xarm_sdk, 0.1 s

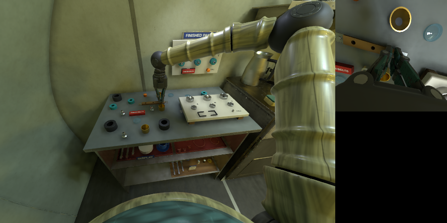R 744 -52 37, 0 0 -100, 1 -100 0, 8. Base. Head -8 40. Camera 135 -12 437, 76 -11 -64, -14 -99 0
arm.set_servo_cartesian([743.7, -51.9, 36.6, -179.7, 0.3, 0.3])
arm.set_gripper_position(57)
base.move(0.0, 0.0, 0.0)
head.move(-7.9, 40.1)

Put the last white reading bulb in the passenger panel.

arm.set_servo_cartesian([743.3, -53.9, 58.1, -179.8, 0.2, 0.3])
arm.set_gripper_position(0)
